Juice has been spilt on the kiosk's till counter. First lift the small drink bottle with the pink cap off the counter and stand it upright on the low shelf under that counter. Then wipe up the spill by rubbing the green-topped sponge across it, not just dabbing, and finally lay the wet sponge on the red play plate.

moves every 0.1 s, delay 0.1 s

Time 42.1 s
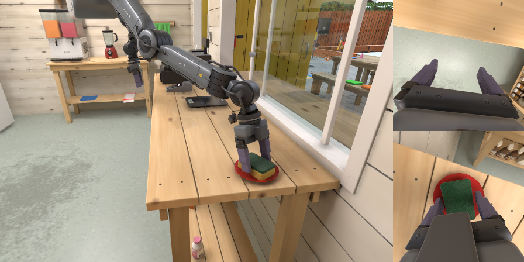C525 R544599392519595474420500440079e465518458 L415588594516598488511486402094e388496674

R498492502
R497482505
R494473508e482515506
R493467510e479515507
R492464511497500497500
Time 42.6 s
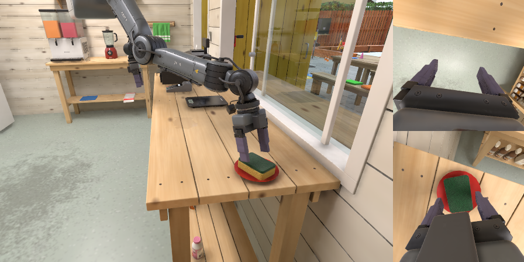C525 R542589394519595474420500440079e460523460 L415588594516598488511486402094e388496674

R493465511494500495500
R493472510494500495500
R496479507495500496500
R498489504
hold
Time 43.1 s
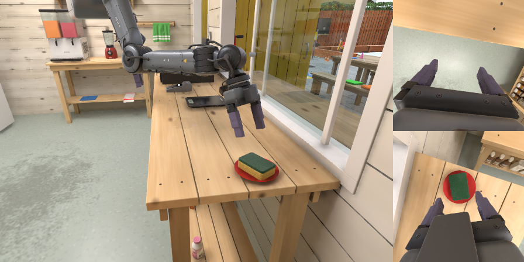C525 R539574399526590466420500440079e448531465 L415588594516598488511486402094e388496674

hold
hold
hold
hold
hold
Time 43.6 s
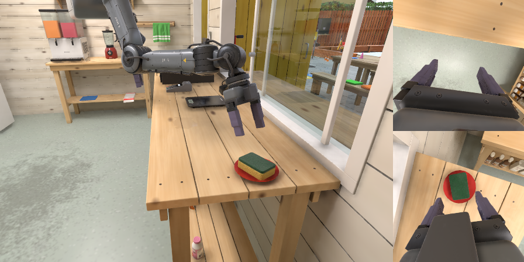C525 R539574400526590466420500440079e448531465 L415588594516598488511486402094e388496674

hold
hold
hold
hold
hold
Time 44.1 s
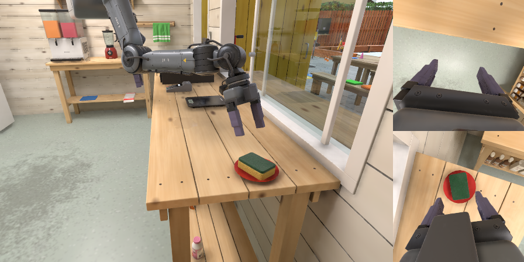C525 R539574400526590466420500440079e448531465 L415588594516598488511486402094e388496674

hold
hold
hold
hold
hold
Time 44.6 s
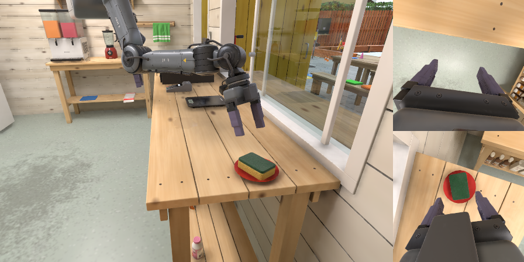C525 R539574400526590466420500440079e448531465 L415588594516598488511486402094e388496674

hold
